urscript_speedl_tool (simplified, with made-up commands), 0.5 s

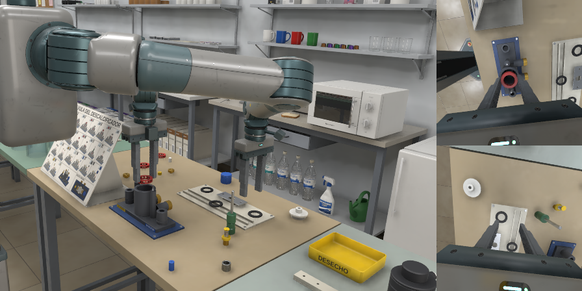R 125 488 1186, 0 100 0, -74 0 -68, 58. L -201 448 1163, 0 100 0, 73 0 68, 46. Base. Camera 590, 1 28 96, 100 -5 0

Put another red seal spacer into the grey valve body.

right: speedl(in_tool([0.000, 0.000, 0.000, 0.00, 0.00, 0.00]), a=5)
right: rq_move(140)
left: speedl(in_tool([0.001, 0.000, 0.056, 0.00, 0.00, 0.00]), a=5)
left: rq_move(181)
set_base([0.000, 0.000, 0.000])
